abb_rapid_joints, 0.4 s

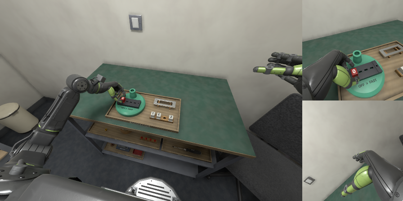R joints 24 59 10 140 -134 68 -63, 458 -258 356, 67 72 -19, 73 -68 3, 96, tips 15 -12 123, 21 106 124, 4 106 125, -13 107 122, -28 104 102. L joints 20 46 -4 111 65 -75 31, 484 258 81, 0 -50 -87, -100 3 -1, 20, tips 15 -22 124, 16 -71 125, 7 -44 74, -10 -41 64, -22 -40 58. Torso joints 406. Base. Camera 99 16 514, 67 14 -73, 20 -98 0
T_ROB_R: MoveAbsJ [24.3,58.6,10.2,140.3,-134.2,68.5,-63.2], vmax, fine, tool0;
T_ROB_R: g_MoveTo 96.0;
T_ROB_R: Set_thumb [14.9,-12.0,123.1];
T_ROB_R: Set_index [21.1,105.6,124.2];
T_ROB_R: Set_middle [3.9,106.3,125.3];
T_ROB_R: Set_ring [-12.5,106.7,121.6];
T_ROB_R: Set_little [-28.2,104.4,102.2];
T_ROB_L: MoveAbsJ [19.6,46.2,-3.8,111.5,64.8,-74.8,30.9], vmax, fine, tool0;
T_ROB_L: g_MoveTo 20.3;
T_ROB_L: Set_thumb [15.1,-22.1,124.1];
T_ROB_L: Set_index [15.6,-71.2,125.4];
T_ROB_L: Set_middle [6.6,-43.6,73.5];
T_ROB_L: Set_ring [-10.3,-41.1,64.3];
T_ROB_L: Set_little [-21.9,-39.6,58.1];
Set_torso [405.8];
Set_base [0.0,0.0,0.0];

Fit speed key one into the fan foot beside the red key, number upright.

T_ROB_L: MoveAbsJ [29.5,45.9,-9.6,107.2,77.3,-79.0,8.2], vmax, fine, tool0;
T_ROB_L: g_MoveTo 20.6;
T_ROB_L: Set_thumb [15.3,-21.7,124.1];
T_ROB_L: Set_index [15.5,-70.8,125.4];
T_ROB_L: Set_middle [6.6,-43.5,73.0];
T_ROB_L: Set_ring [-10.3,-40.2,65.6];
T_ROB_L: Set_little [-21.1,-39.6,59.3];
Set_base [-0.1,-0.2,0.0];
